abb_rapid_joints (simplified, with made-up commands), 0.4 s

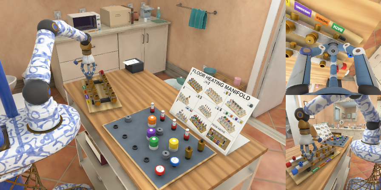R joints -62 48 -26 77 23 60 -41, 444 408 109, 0 1 -100, 29 96 1, 26, tips 0 -22 146, 18 11 146, -17 10 146. Torso joints 592. Base. Camera -25 -960 801, 47 71 -52, 84 -55 1
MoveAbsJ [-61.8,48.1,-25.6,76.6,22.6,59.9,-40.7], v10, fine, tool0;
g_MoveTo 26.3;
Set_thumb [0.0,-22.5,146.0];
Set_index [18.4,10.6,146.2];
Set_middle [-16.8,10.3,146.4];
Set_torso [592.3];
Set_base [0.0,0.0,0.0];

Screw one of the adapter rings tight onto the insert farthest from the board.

MoveAbsJ [-67.4,51.1,-36.4,76.6,32.6,62.4,4.6], v150, fine, tool0;
g_MoveTo 11.4;
Set_thumb [0.0,-5.8,138.2];
Set_index [-0.8,0.2,135.8];
Set_middle [2.9,-3.7,134.5];
